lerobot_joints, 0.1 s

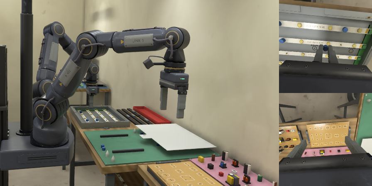R joints 37 26 -10 44 -10 96 -48, 387 -618 258, 0 0 -100, 0 100 0, 110. L joints 22 11 -6 112 -22 49 -15, 352 394 68, 0 0 -100, 1 100 0, 14. Torso joints 445. Base. Camera -70 -1522 465, 35 92 -15, 94 -35 6
{"right_j1.pos": 36.8, "right_j2.pos": 25.6, "right_j3.pos": -10.2, "right_j4.pos": 43.8, "right_j5.pos": -9.6, "right_j6.pos": 96.4, "right_j7.pos": -47.7, "right_grip.pos": 100, "left_j1.pos": 21.6, "left_j2.pos": 11.1, "left_j3.pos": -6.0, "left_j4.pos": 112.3, "left_j5.pos": -21.8, "left_j6.pos": 49.3, "left_j7.pos": -14.9, "left_grip.pos": 13, "t1.pos": 445.0, "forward.pos": 0.0, "left.pos": 0.0, "turn_left.pos": 0.0}

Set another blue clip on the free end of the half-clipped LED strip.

{"right_j1.pos": 36.8, "right_j2.pos": 25.6, "right_j3.pos": -10.2, "right_j4.pos": 43.8, "right_j5.pos": -9.6, "right_j6.pos": 96.4, "right_j7.pos": -47.7, "right_grip.pos": 100, "left_j1.pos": 26.0, "left_j2.pos": 13.8, "left_j3.pos": -7.4, "left_j4.pos": 106.1, "left_j5.pos": -19.5, "left_j6.pos": 50.5, "left_j7.pos": -22.6, "left_grip.pos": 0, "t1.pos": 445.0, "forward.pos": 0.0, "left.pos": 0.0, "turn_left.pos": 0.0}
